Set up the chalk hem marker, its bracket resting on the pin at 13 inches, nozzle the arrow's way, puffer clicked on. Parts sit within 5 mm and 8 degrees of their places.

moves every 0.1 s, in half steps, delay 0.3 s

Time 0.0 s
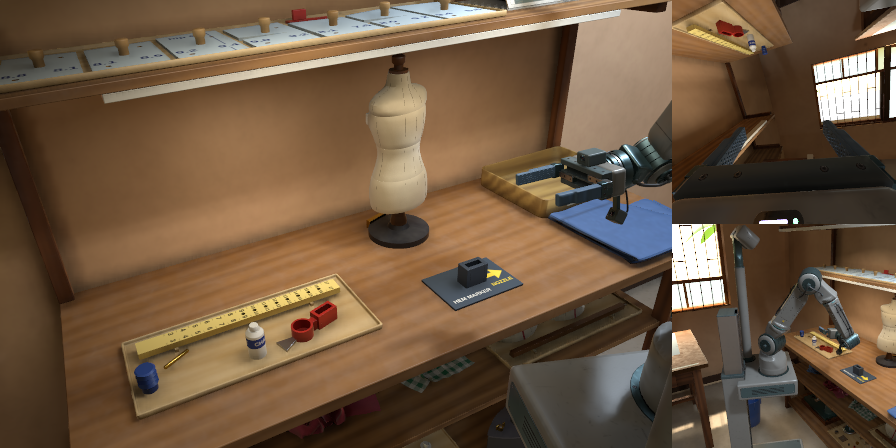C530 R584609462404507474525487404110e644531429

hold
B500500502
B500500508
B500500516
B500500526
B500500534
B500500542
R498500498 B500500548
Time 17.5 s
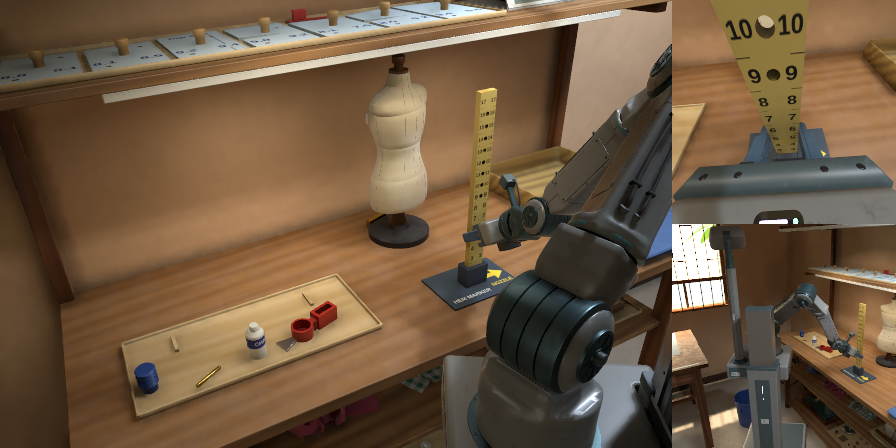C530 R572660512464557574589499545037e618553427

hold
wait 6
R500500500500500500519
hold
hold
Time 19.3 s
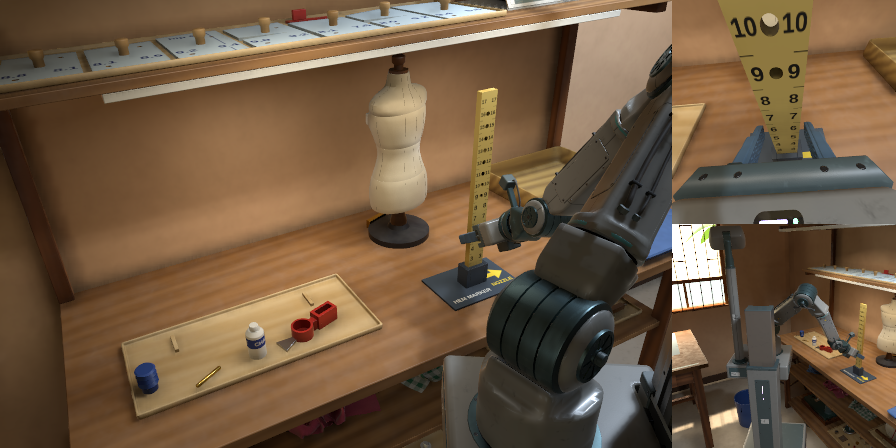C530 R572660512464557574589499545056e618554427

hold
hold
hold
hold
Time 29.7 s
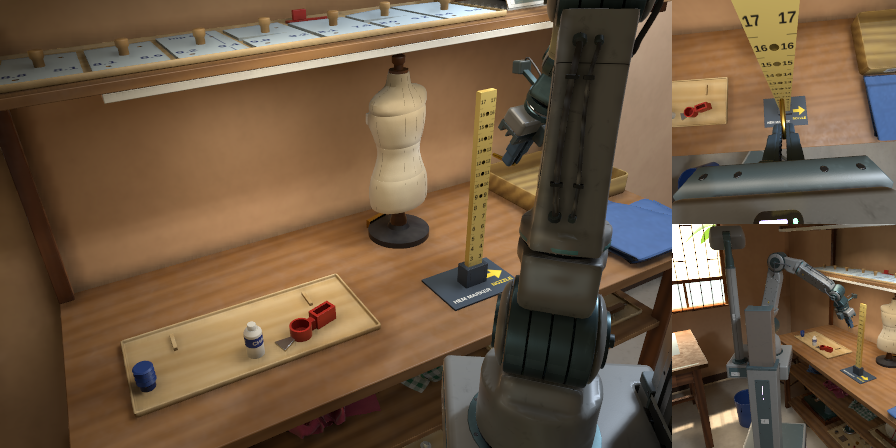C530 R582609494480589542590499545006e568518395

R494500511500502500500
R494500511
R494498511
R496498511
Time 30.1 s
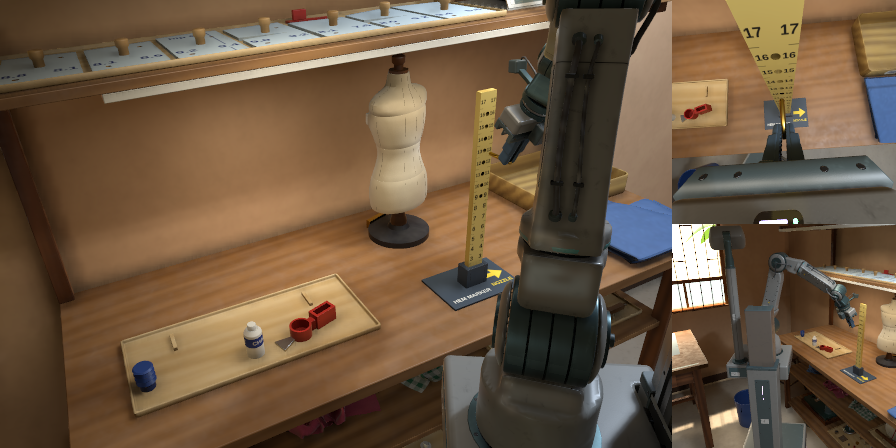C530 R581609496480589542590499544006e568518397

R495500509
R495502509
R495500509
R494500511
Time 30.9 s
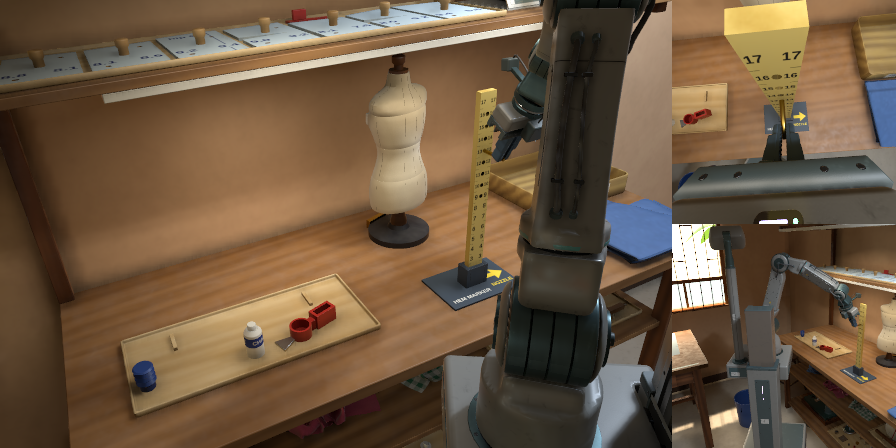C530 R579609500480589542590499544006e568519400

R497500507
hold
hold
hold
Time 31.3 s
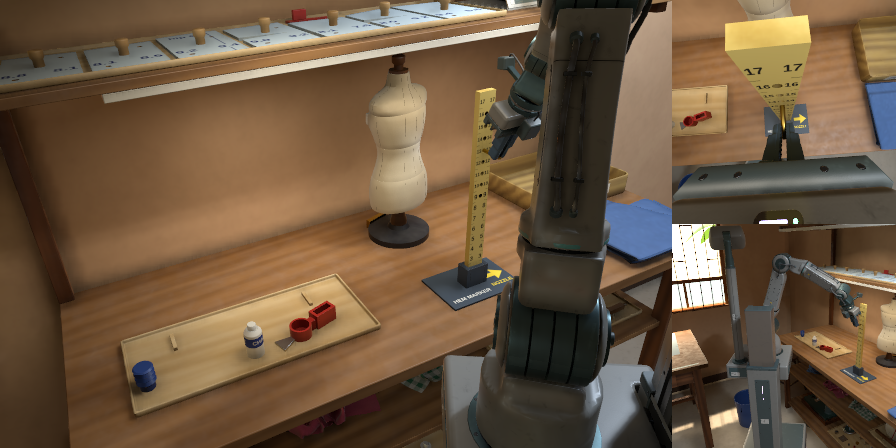C530 R578609502480589542590499544006e568519401

hold
R498500502
R495500509
R491500518e508504513
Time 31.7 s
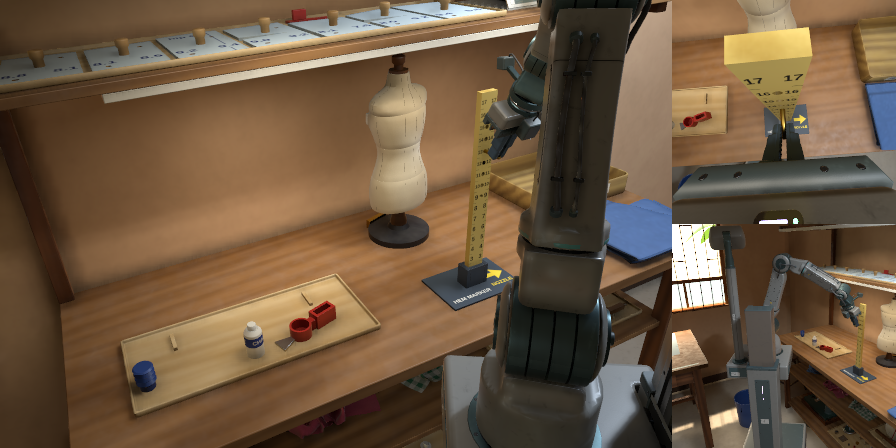C530 R578609502480589542590499544006e568519401

R488500524
R490500524
R489500520
R493500516
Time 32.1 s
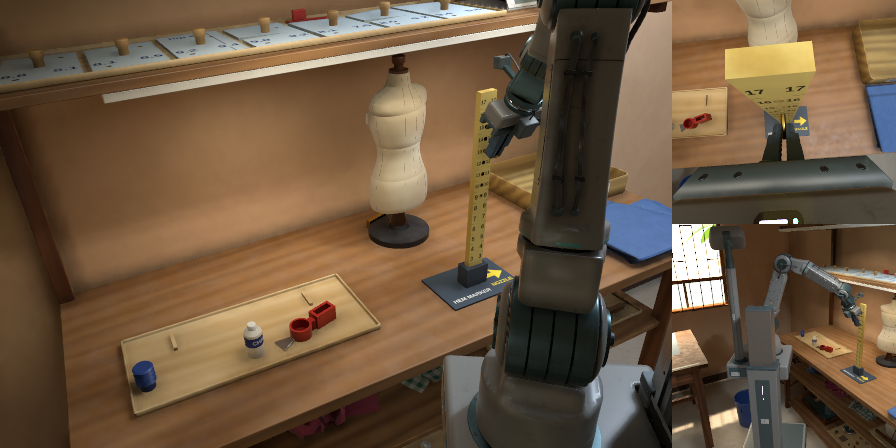C530 R576609505480589542590499544006e569520404

R495500507
R498500502
hold
hold
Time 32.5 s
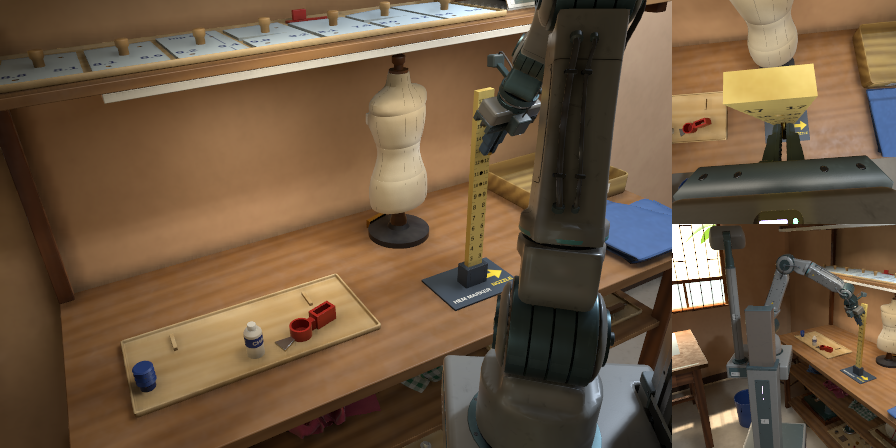C530 R575609508480589542590499544006e570521406

R500500500500500500516
hold
hold
hold
hold
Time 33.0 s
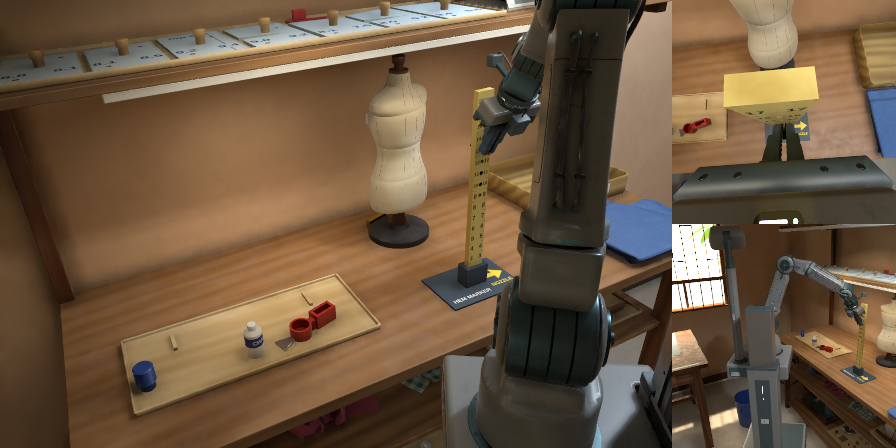C530 R575609508480589542590499544022e570521406

hold
R506490487
R514482473
R519472460
R518474454498500500500
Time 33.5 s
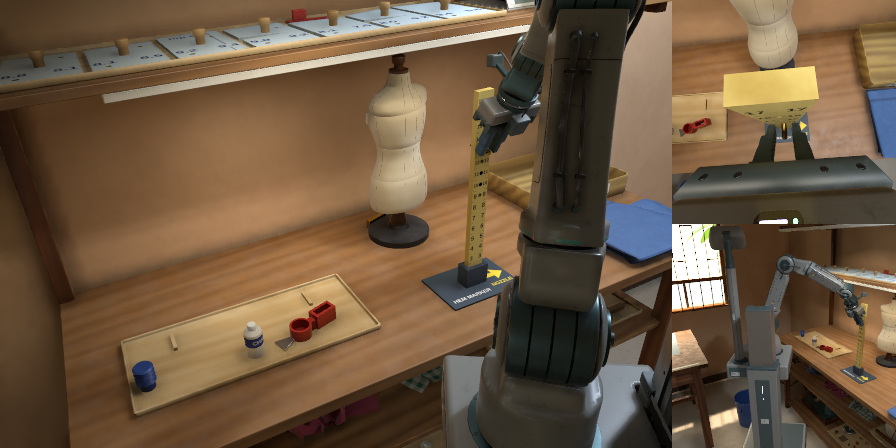C530 R575609508480589542590499544022e570521406

R505484457496506501500
R485500462492512503500
R458518469487520506500
R436534473483528507500
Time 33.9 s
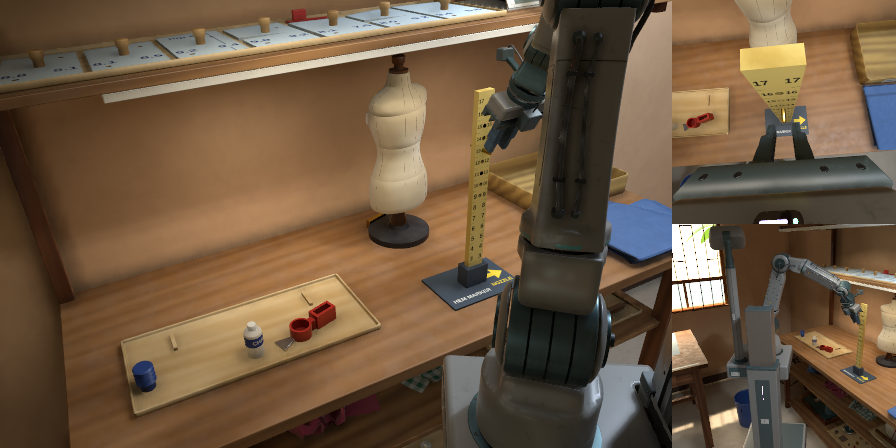C530 R578604501480589542590499544022e568519399

R419550478479534508500
R408560484477536510507
R404570495478538514500
R403574501478538514517
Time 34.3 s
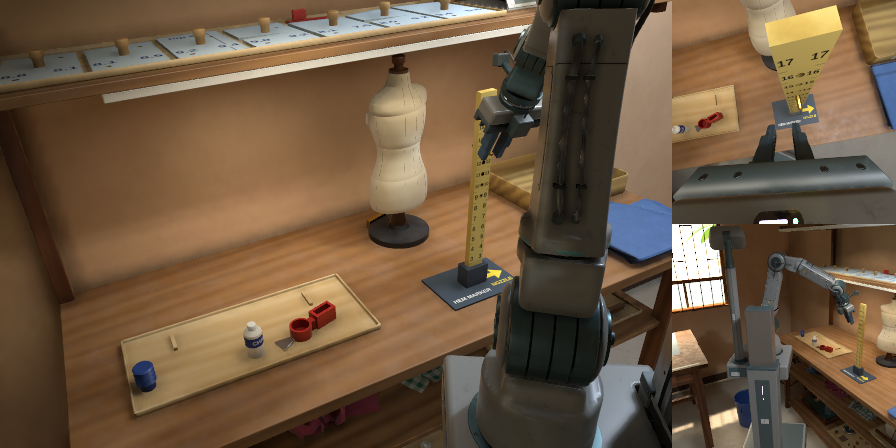C530 R569609494483592536596507528022e565518395

R403576505476538514500
R401578505476538514509e485526574
R403580505474540515500
R403580503472538515505
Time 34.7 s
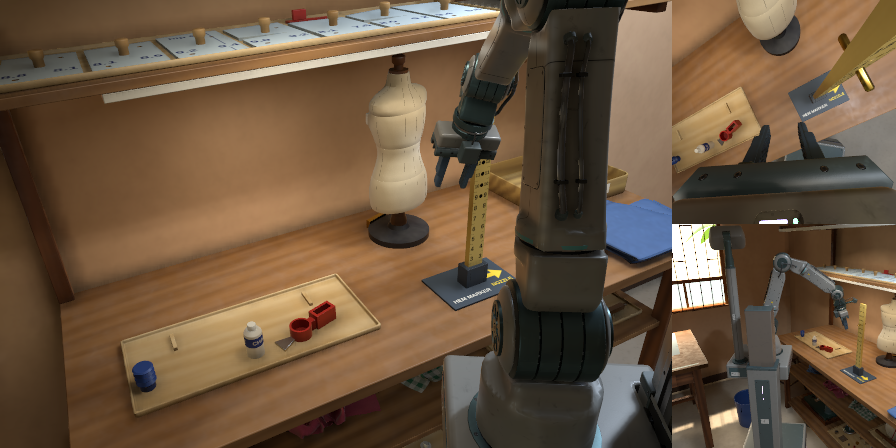C530 R552621493484595527599516504039e562519402

R402578499470538511500
R404578495467538510500
R407576492463538509500
R411574491459536507500
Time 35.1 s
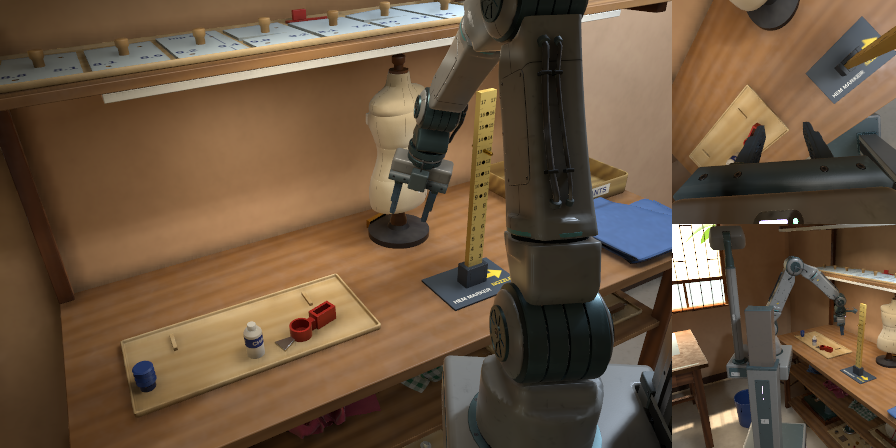C530 R532637493480597515594523473053e557526418

R415572491456532506500
R421572490458530503500
R433568487466524502500
R449562487476516500500
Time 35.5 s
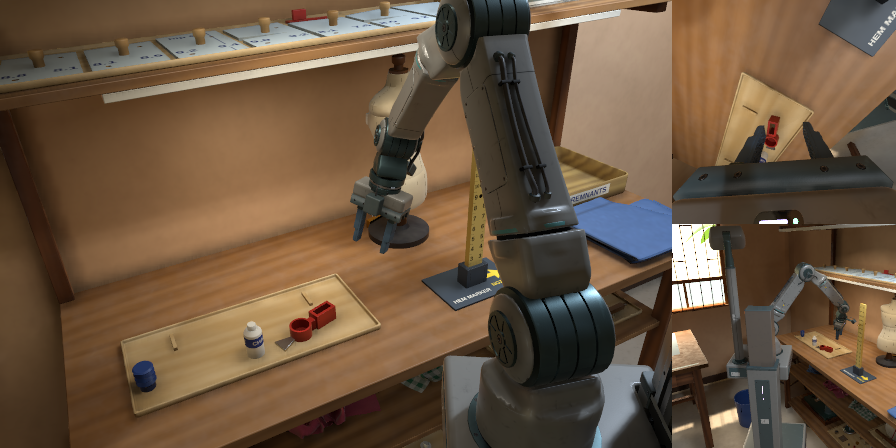C530 R513653492476597495581517444053e547537434

R467548487486508500500
R482534491
R493516495498502500500
R498504498
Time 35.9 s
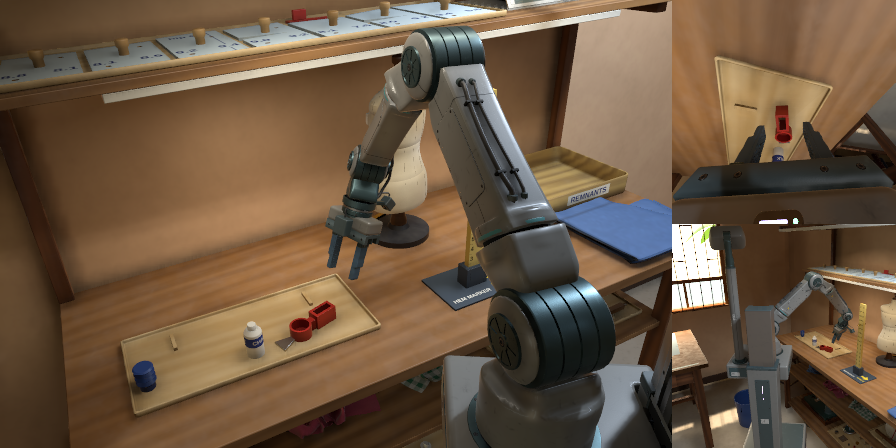C530 R499667490473593475570502429053e538551447

hold
hold
R493518495
R486538488
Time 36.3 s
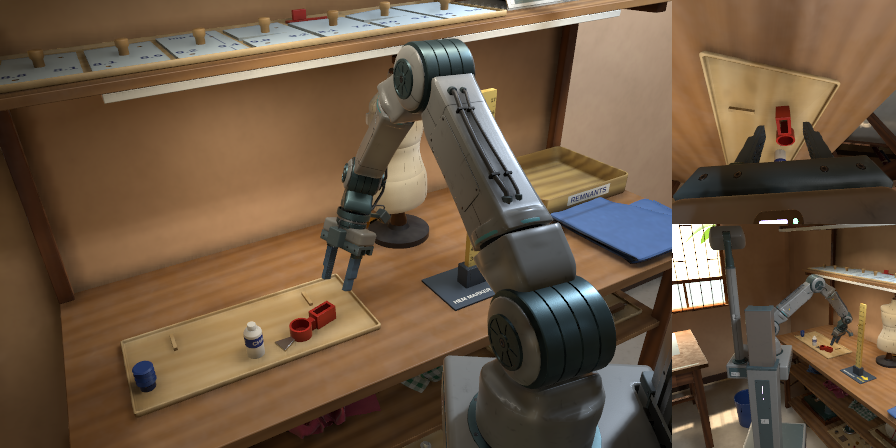C530 R497671489472592473569499427053e537554449

R478556481500502500500
R478560481e491532520
R483552485
R490538490
R495518495
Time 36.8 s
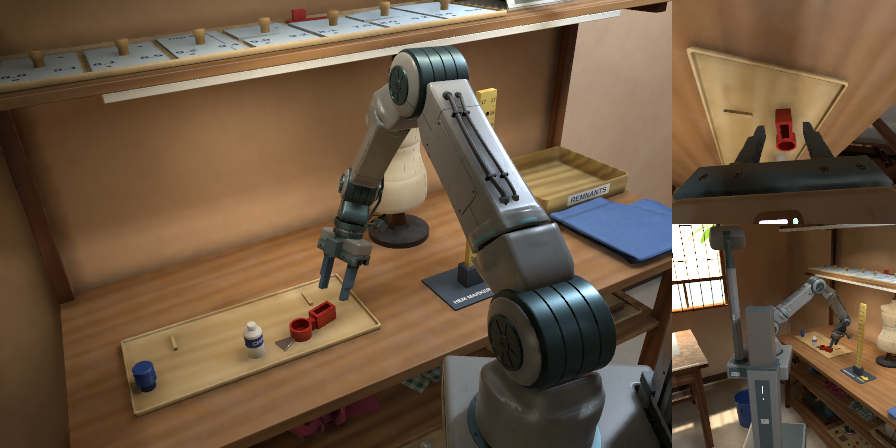C530 R494678487472592473568499427053e535558451

hold
hold
R500500500500500500460
R500500500500500500460
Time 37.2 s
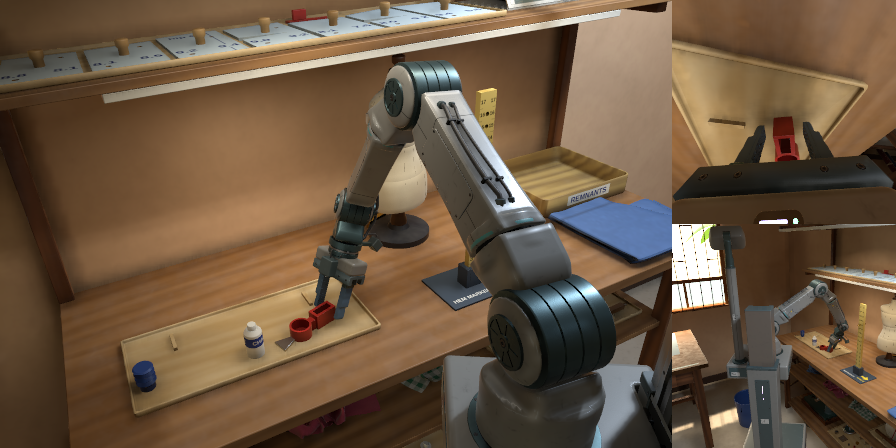C530 R491686484472592473568499427053e533563454

R500500500500500500460
R500500500500502500490
R500500500500502500490
R500500500502500500490
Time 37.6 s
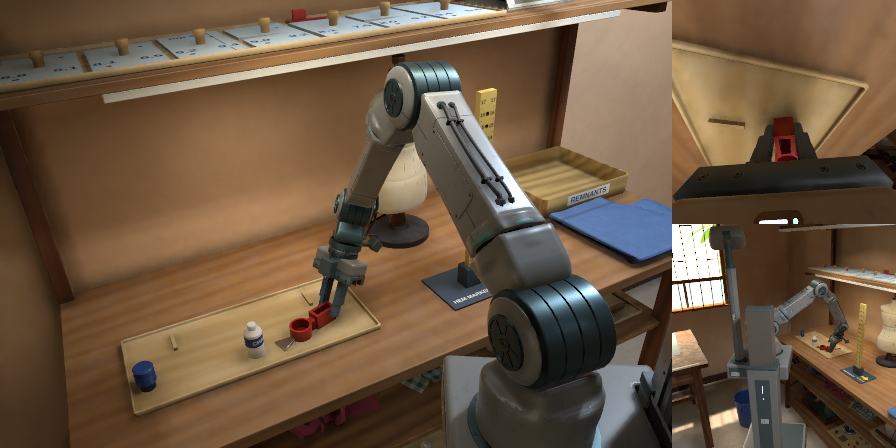C530 R491686484472592473568499427027e533563454

hold
hold
R500500500500500500500
hold
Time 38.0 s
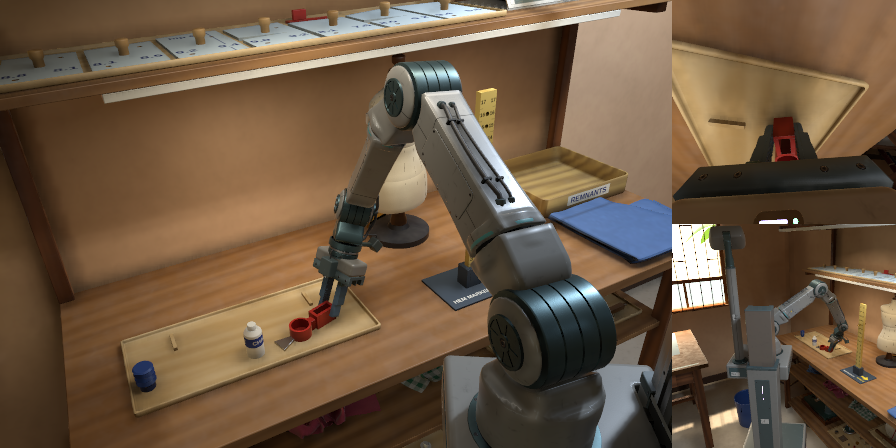C530 R491686485472592474568500426027e533562454

hold
R500482500
R502462498
R510438496500494500500
R521420492500486500500
R542408486500470500500
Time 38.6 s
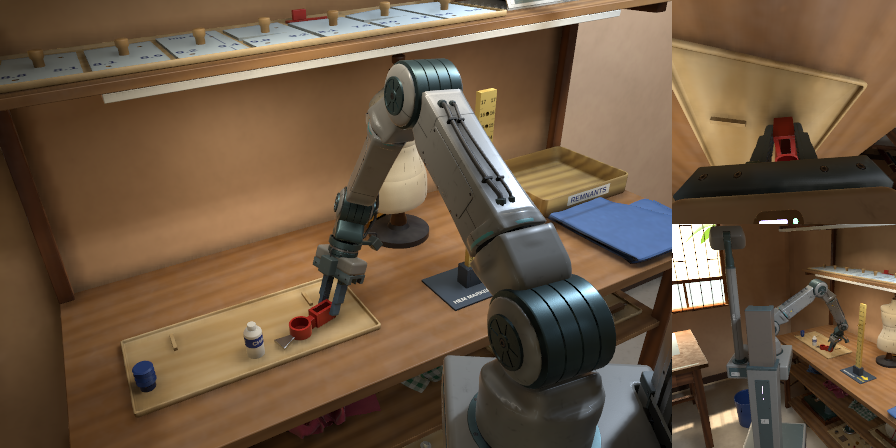C530 R491682484472592474568500426027e534560452

R563406479500458500500
R577412476500450500500
R581418476500446500500
R581422478500442500500
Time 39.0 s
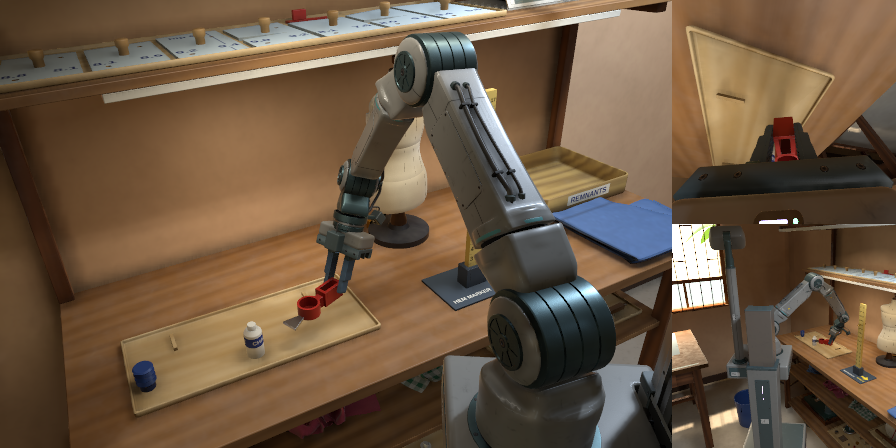C530 R497667482476592471578500437027e537551447

R582422480500440500500
R580422482500442500500
R579422486502442500500
R575420489502440500500
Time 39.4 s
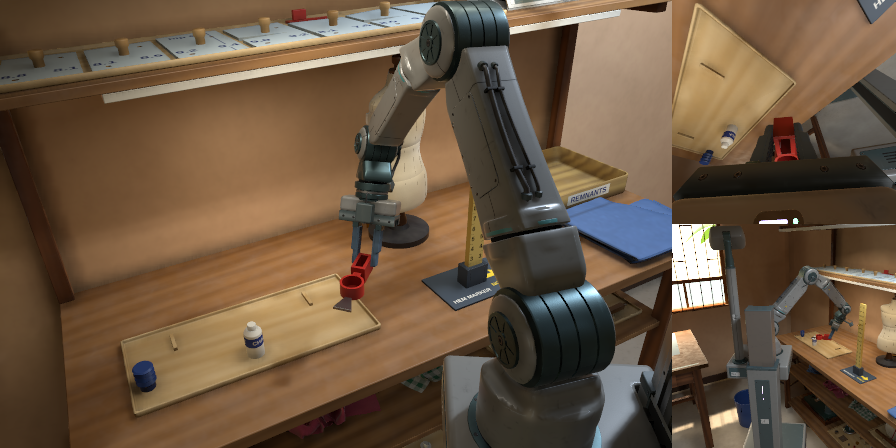C530 R514651478488593464596501470027e544540438

R574418493502440500500e529466456
R571416498500442498500e527470457
R572414504500442498500
R566412509502442498500
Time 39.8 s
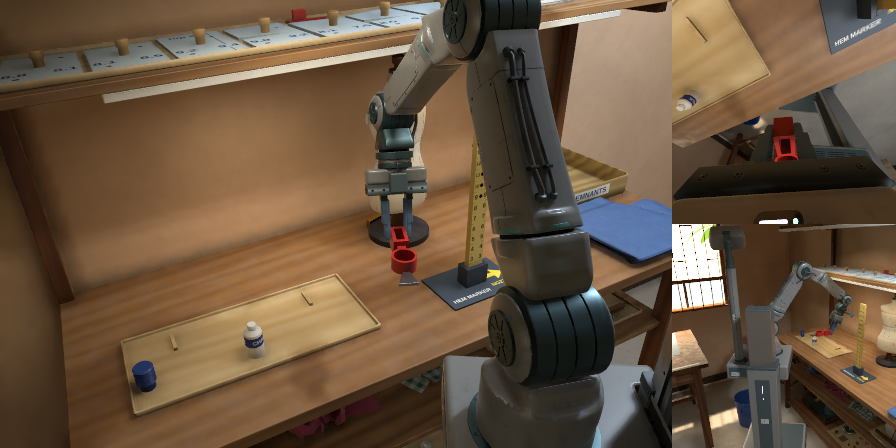C530 R530635475503593464599501512027e550532429

R565410513502444498500
R564410517499444496500
R561410522499444496500
R557410526499444494500
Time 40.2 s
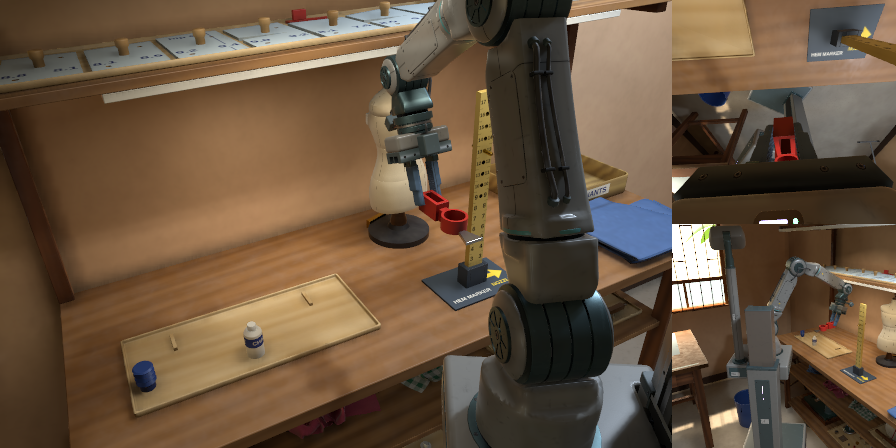C530 R545614476520593470584500555027e556525417

R554410531499444494500
R551412536499444494500
R546416543497442496500
R541422546497440496500
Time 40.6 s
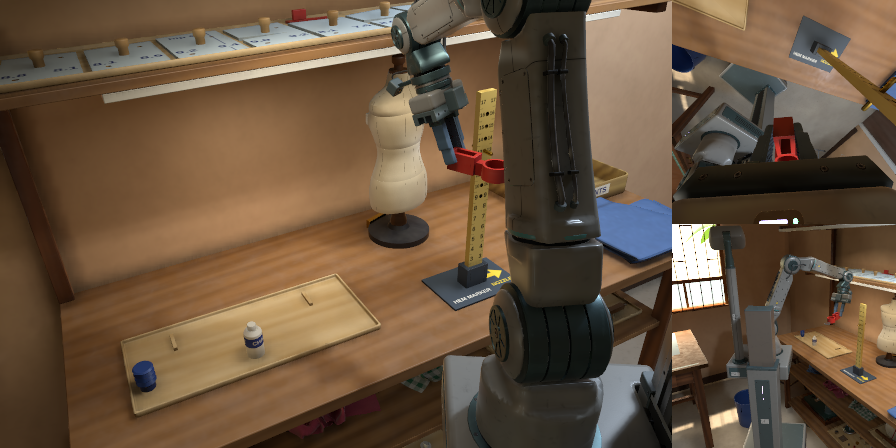C530 R557596482533592480556498583027e558522411

R535428551497440496500
R530436556500440498500
R525444559500438500500
R517456560500440500500
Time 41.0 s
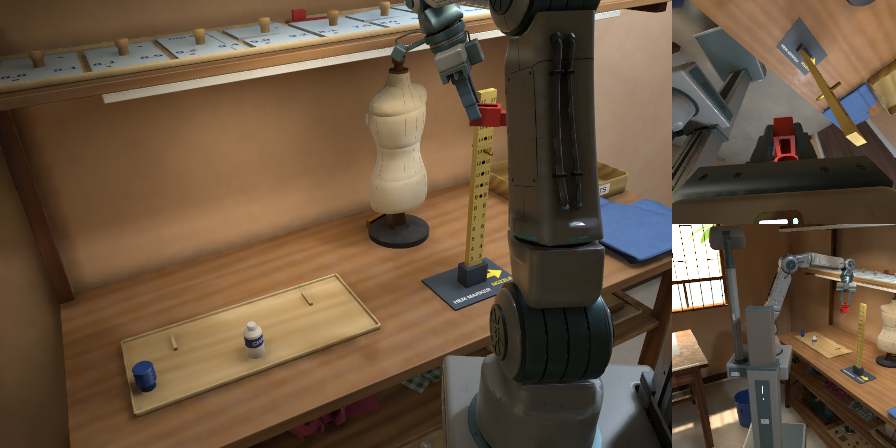C530 R565581489540591491523499597027e559522409

R510466559500444500500
R505482552498450500500e515506516
R503494542500460500500
R503508528500474502500
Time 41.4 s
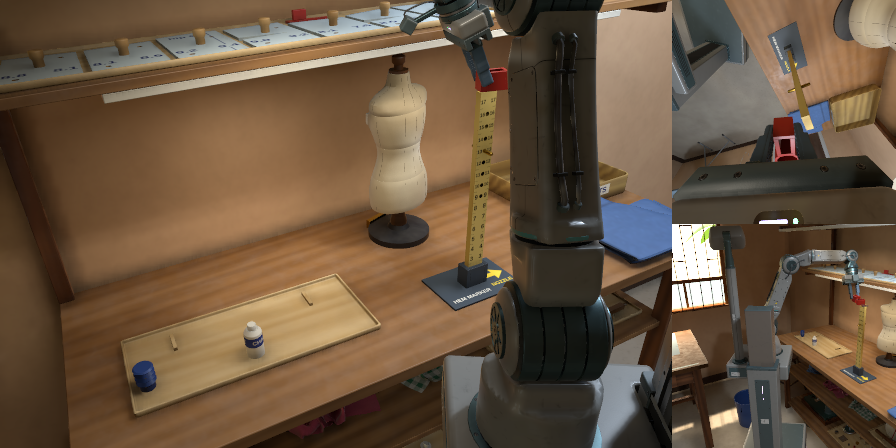C530 R570570501540591508481500598027e560522411

R501514516500486502500
R499512506500494500500
hold
hold
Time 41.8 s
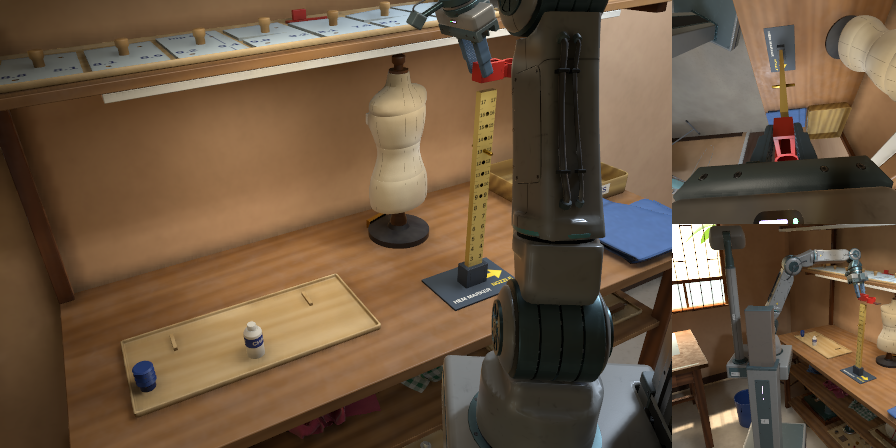C530 R570570509536592517456501590027e563523414

R500500500
hold
R502504500
R502508498502500500500
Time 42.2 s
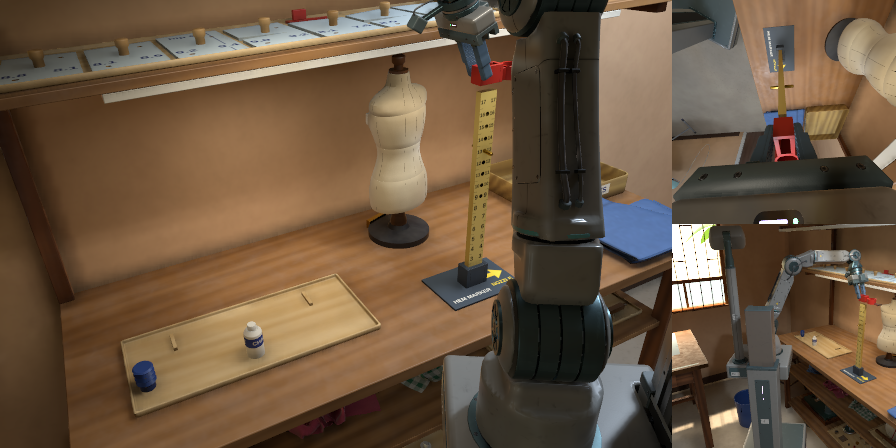C530 R570571510536592517455501589027e563523414

R502510498
R502510498
R500510500
R500510500
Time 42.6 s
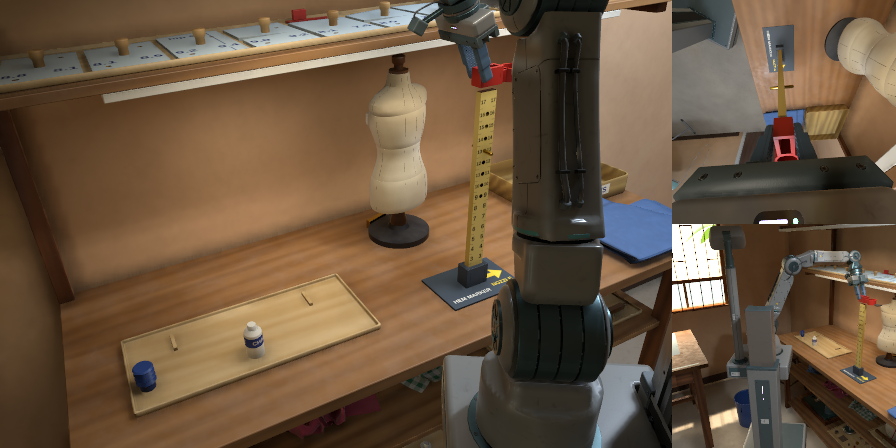C530 R570572510536592518455500589027e563523413

R500510500
R500510500
R500510500
R500510500
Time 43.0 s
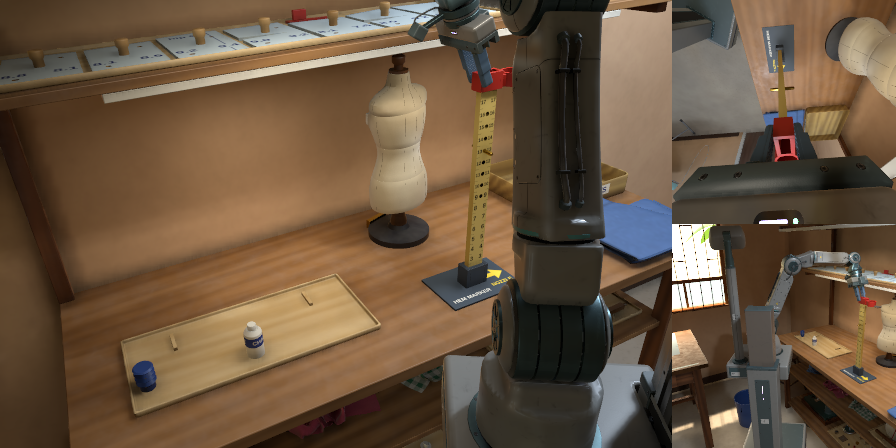C530 R570574509536591518455500589027e563523413

R500510500
R500510500
hold
R500502498
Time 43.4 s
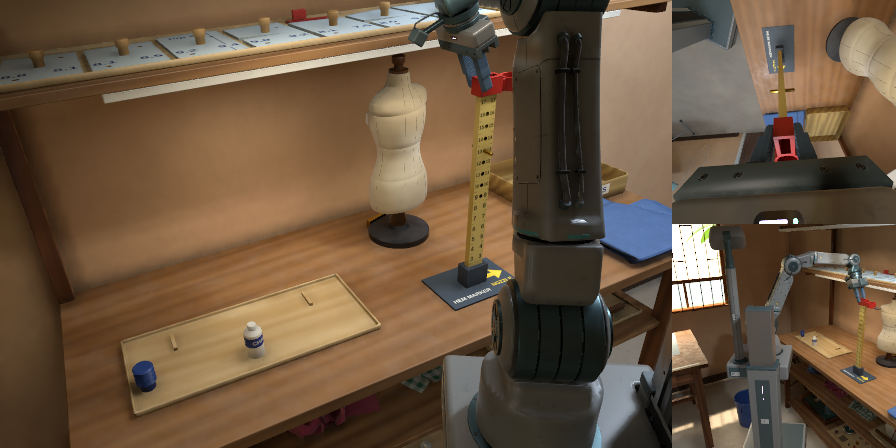C530 R570577510536591518455500589027e563523413

hold
hold
R498514498
R493530497
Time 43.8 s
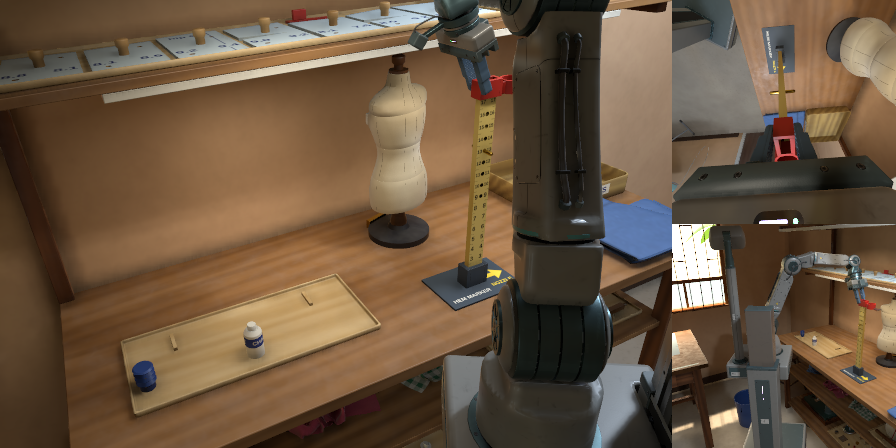C530 R570578509536591518455500589027e563523413

R491544495
R491550495
R496554499
R498556500
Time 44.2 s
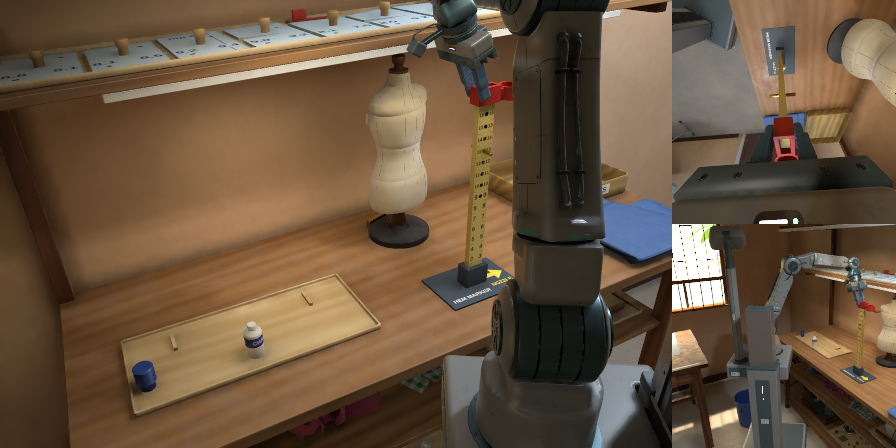C530 R570582509536591518455500589027e563523413

R502556502
R505554503
R507548503
R507540503
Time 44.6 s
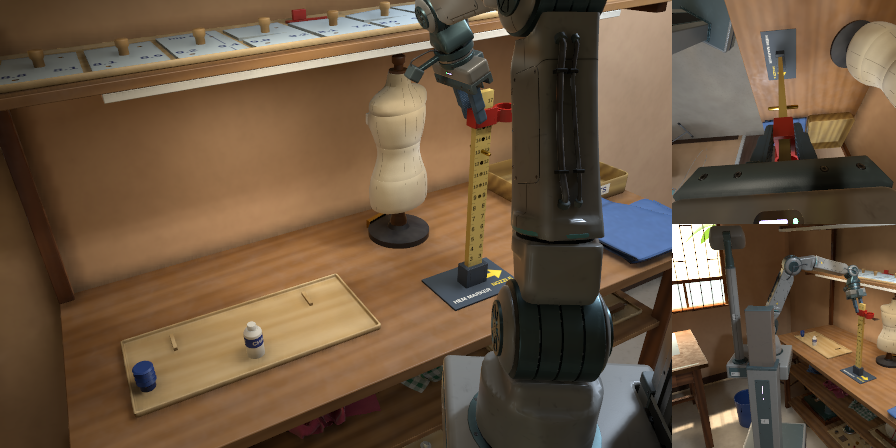C530 R569593509536591518455500589027e562523413

R504530501
R502520502
hold
hold
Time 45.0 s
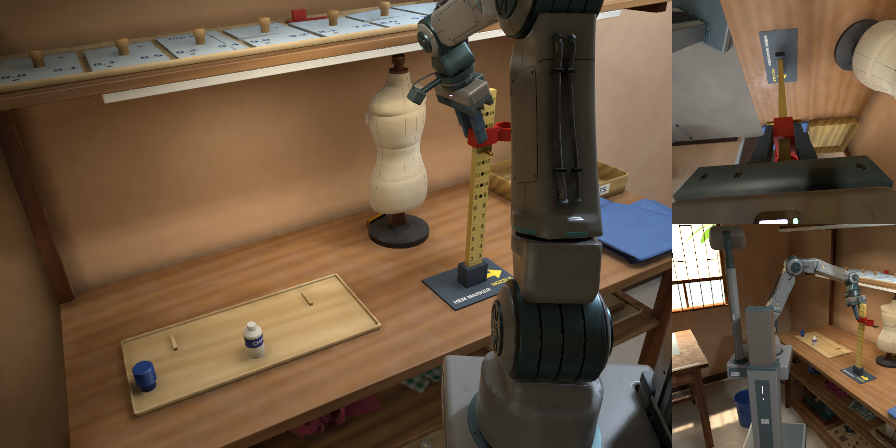C530 R570602509536591518455500589027e563524416

R500502500500500500516
hold
R500500500
hold
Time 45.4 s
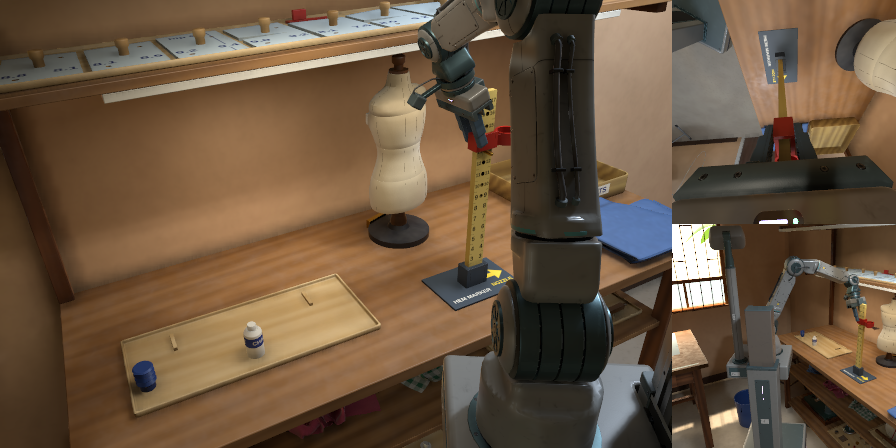C530 R571604509536591518455500589042e563525417

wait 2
R493484497
R487468494
R480452489
R478448488
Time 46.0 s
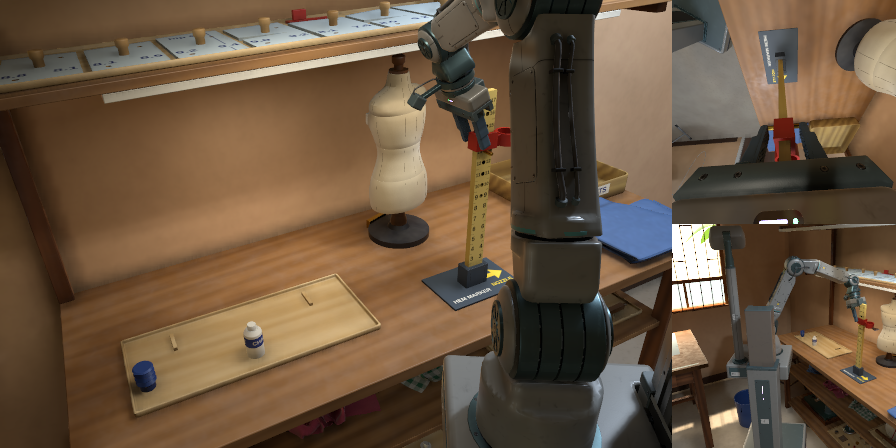C530 R571604509536591518455500589043e563524416

R469456483500502502500
R458478479503502508500
R436504469504504513500
R416524460505506519500
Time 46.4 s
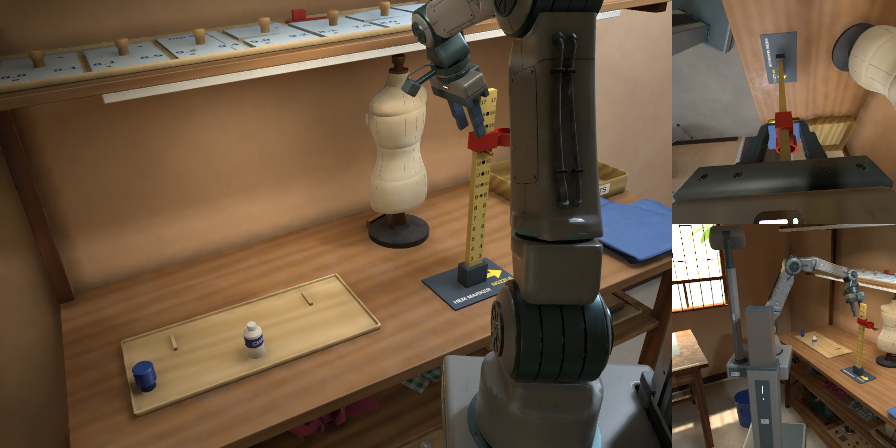C530 R566595507536591518455500589043e561523412

R396542453506506523500
R385552449506506525500e493492471
R383556447507508527500
R381556448505510528503
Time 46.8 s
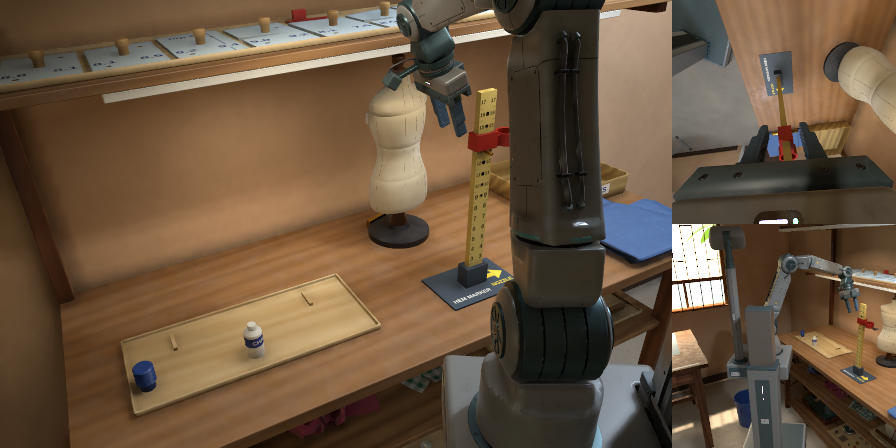C530 R555595502529594520458494591043e559521408

R378554450501508526500
R378554452498508525503
R378552454498508523500
R378552454498508523504
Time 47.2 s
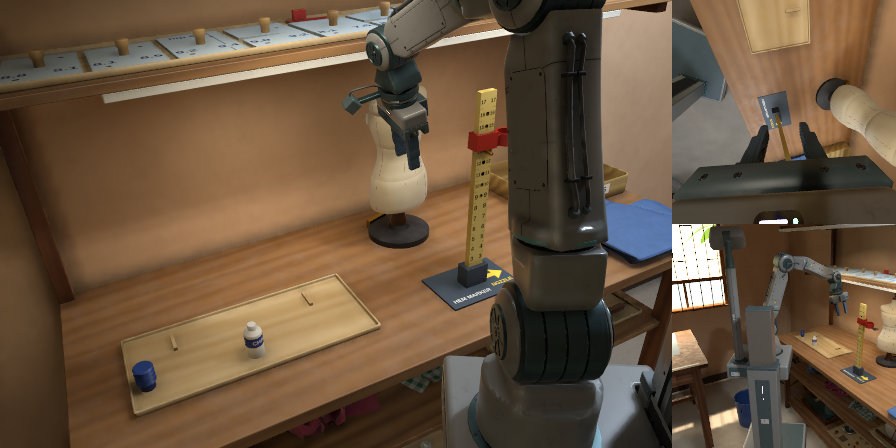C530 R528608490511597524467481592046e556520403

R376552453496508521500
R378552452494508521505
R380554450491508520500e468518540
R382554450491508520503e465522541
